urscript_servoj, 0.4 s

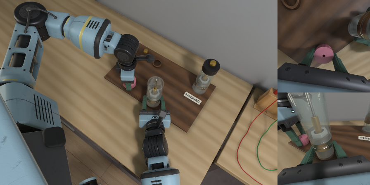R joints 80 -6 -79 78 -150 22 22, 486 296 37, 33 90 -27, 94 -34 0, 57. L joints -48 102 67 116 90 -81 -163, 421 409 36, 0 0 -100, -36 -93 0, 57. Torso joints 404. Base. Camera 310 -16 774, 16 43 -89, 94 -33 1
servoj([1.4001, -0.1022, -1.3730, 1.3567, -2.6264, 0.3836, 0.3858]) # right
rq_move(122) # right
servoj([-0.8311, 1.7881, 1.1656, 2.0222, 1.5627, -1.4171, -2.8523]) # left
rq_move(124) # left
set_torso([0.404])
set_base([0.000, 0.000, 0.0000])

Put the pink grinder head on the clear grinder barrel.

servoj([1.3994, -0.1020, -1.3727, 1.3558, -2.6256, 0.3801, 0.3861]) # right
rq_move(148) # right
servoj([-0.7079, 1.8034, 1.2092, 2.0213, 1.6606, -1.5494, -2.7938]) # left
rq_move(156) # left
